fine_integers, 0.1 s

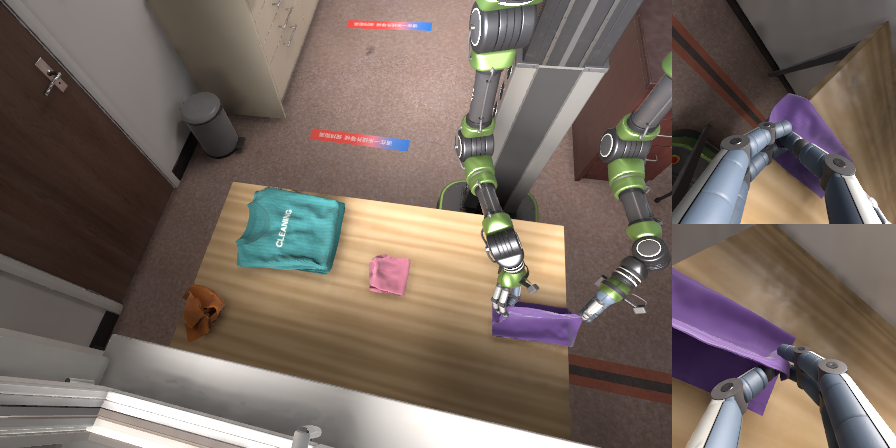R 597 -52 841, 71 0 -70, 46 -76 46, 0, tips 0 -5 145, 12 1 147, -12 3 147. L 566 172 843, 42 -20 -88, 65 -62 45, 0, tips 0 4 146, 12 -1 146, -12 -2 147. Base. Camera 943 -348 2022, -41 -20 -89, -22 97 -11
59659,-5230,84066,25122,9277,10453,0,0,-526,14536,1151,144,14706,-1152,290,14700,56623,17154,84317,25009,11193,4429,0,0,430,14550,1152,-54,14637,-1151,-193,14725,0,0,0

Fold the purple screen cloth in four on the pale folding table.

59540,-5262,84031,25122,9284,10441,23,0,653,13956,1151,-803,14219,-1152,-740,14212,56410,17215,84313,25007,11197,4428,34,0,-762,13954,1152,786,14228,-1151,824,14227,-8,16,1
